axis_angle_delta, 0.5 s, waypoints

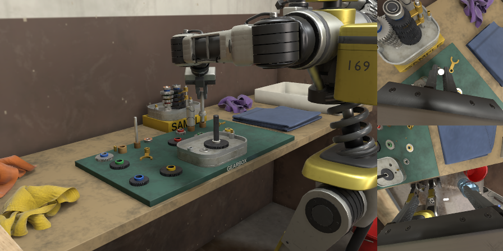R 280 -270 1138, 0 0 -100, 0 -100 0, 110. L 588 -125 947, 31 -39 -87, -78 -62 0, 14. Base. Camera -356 856 1228, 69 -66 -28, -70 -72 -3

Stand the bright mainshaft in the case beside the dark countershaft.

right position: 0.0 0.0 0.0
left position: -13.7 13.8 3.7; rotation: -0.80 0.55 -0.24 0.1; gripper: 0.0
base: 0.0 0.0 0.0
